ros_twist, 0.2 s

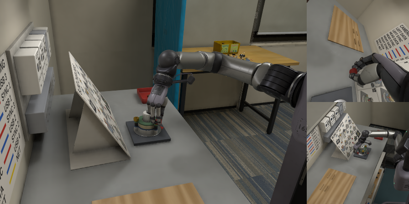R 438 -330 126, 0 1 -100, 86 51 0, 11, tips 14 26 104, 21 50 105, 6 49 105, -8 36 47. Base. Camera 872 263 546, -51 -74 -43, -83 56 4

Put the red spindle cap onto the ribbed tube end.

twist: {linear: {x: -0.063, y: -0.219, z: -0.002}, angular: {x: 0.00, y: 0.01, z: -0.46}}
gripper: {position: 0.000}
thumb: {thumb_x: 0.000, thumb_y: 0.000, thumb_z: 0.000}
index: {index_x: 0.000, index_y: 0.000, index_z: 0.000}
middle: {middle_x: 0.000, middle_y: 0.000, middle_z: 0.000}
ring: {ring_x: 0.000, ring_y: 0.000, ring_z: 0.000}
cmd_vel: {linear: {x: 0.000, y: 0.000}, angular: {z: 0.00}}
